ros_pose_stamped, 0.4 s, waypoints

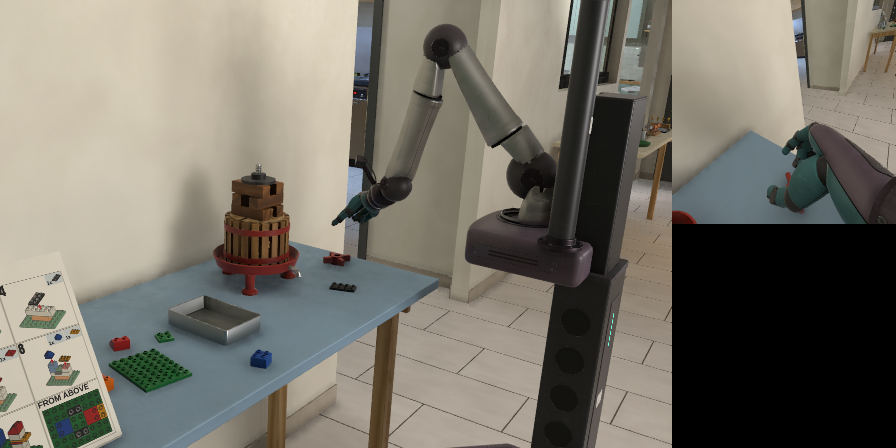R 564 16 132, 69 26 -68, 35 -94 0, 32, tips 15 14 124, 15 79 125, 6 43 74, -10 40 66, -22 40 59. Base. Camera -402 1540 620, 52 -81 -27, -83 -55 5
pose: {position: {x: 0.5638, y: 0.0162, z: 0.1320}, orientation: {x: -0.902, y: -0.164, z: -0.393, w: 0.072}}
gripper: {position: 0.0320}
thumb: {thumb_x: 0.0147, thumb_y: 0.0141, thumb_z: 0.1244}
index: {index_x: 0.0150, index_y: 0.0789, index_z: 0.1255}
middle: {middle_x: 0.0059, middle_y: 0.0433, middle_z: 0.0739}
ring: {ring_x: -0.0098, ring_y: 0.0405, ring_z: 0.0661}
little: {little_x: -0.0215, little_y: 0.0396, little_z: 0.0593}
base: {forward: 0.0000, left: 0.0000, turn_left: 0.000}

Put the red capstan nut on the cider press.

pose: {position: {x: 0.5555, y: -0.0095, z: 0.0812}, orientation: {x: -0.906, y: -0.122, z: -0.402, w: 0.052}}
thumb: {thumb_x: 0.0148, thumb_y: 0.0139, thumb_z: 0.1244}
index: {index_x: 0.0149, index_y: 0.0790, index_z: 0.1255}
middle: {middle_x: 0.0059, middle_y: 0.0433, middle_z: 0.0740}
ring: {ring_x: -0.0099, ring_y: 0.0405, ring_z: 0.0655}
little: {little_x: -0.0213, little_y: 0.0396, little_z: 0.0593}
base: {forward: 0.0001, left: 0.0001, turn_left: 0.000}
